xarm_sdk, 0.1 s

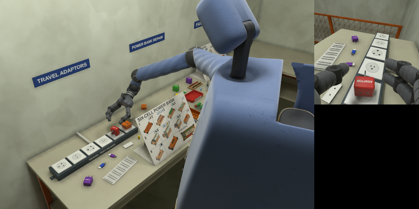R 797 -480 155, 7 90 -43, 100 -8 0, 66, tips 0 -45 177, 15 43 178, -15 43 178. Base. Camera -13 666 1134, 35 -77 -54, -91 -40 -1
arm.set_servo_cartesian([796.8, -479.7, 154.8, 179.4, -64.8, 86.0])
arm.set_gripper_position(368)
arm.move_thumb(0.0, -45.3, 176.7)
arm.move_index(15.2, 43.4, 178.3)
arm.move_middle(-15.2, 43.1, 178.0)
base.move(0.0, 0.0, 0.0)

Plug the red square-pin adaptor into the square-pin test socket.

arm.set_servo_cartesian([797.8, -480.3, 142.9, 180.8, -64.8, 84.3])
arm.set_gripper_position(370)
arm.move_thumb(0.0, -45.2, 177.0)
arm.move_index(15.2, 43.7, 178.4)
arm.move_middle(-15.2, 43.4, 178.1)
